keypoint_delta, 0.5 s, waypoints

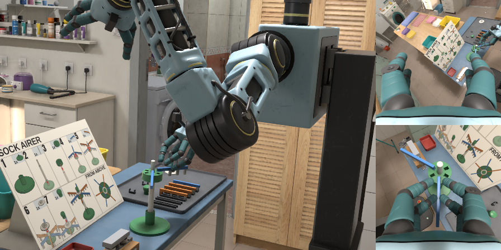R -35 422 1333, -56 73 -39, -58 -1 81, 14, tips 19 -15 131, 19 15 131, -19 9 129, -19 -9 129. L -180 51 996, -42 56 71, 90 33 27, 112, tips 19 66 131, 19 -66 131, -19 -66 131, -19 66 131. Base. Camera 614, 1 22 97, 100 -5 0

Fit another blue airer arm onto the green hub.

R517497387443498633505498651t500500500i500500500m500489494r500512494 L500500500500501499500500499 B500501500
